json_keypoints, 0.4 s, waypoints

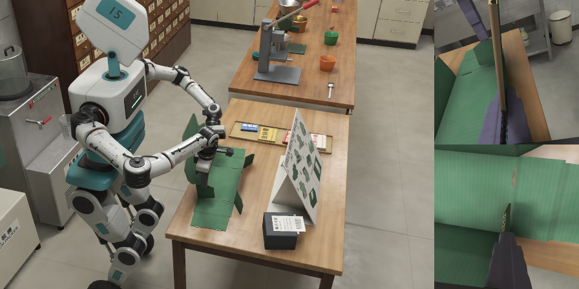R 456 -118 887, -9 14 -99, 0 -99 -14, 0. L 415 81 856, 9 -91 -40, -98 -1 -19, 4. Base. Camera 795 -1432 2033, -18 80 -58, 97 23 2
{"right": {"points": [466.5, -135.3, 1005.1, 455.7, -108.2, 888.2, 455.7, -128.0, 885.4]}, "left": {"points": [404.6, 190.3, 903.8, 403.2, 80.5, 853.9, 426.7, 80.7, 858.5]}, "base": [0.0, 0.0, 0.000]}

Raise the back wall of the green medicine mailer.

{"right": {"points": [512.7, -146.9, 1031.2, 511.1, -114.4, 914.7, 504.8, -144.4, 910.5]}, "left": {"points": [426.2, 190.4, 901.1, 415.7, 80.6, 852.7, 435.7, 80.6, 852.7]}}
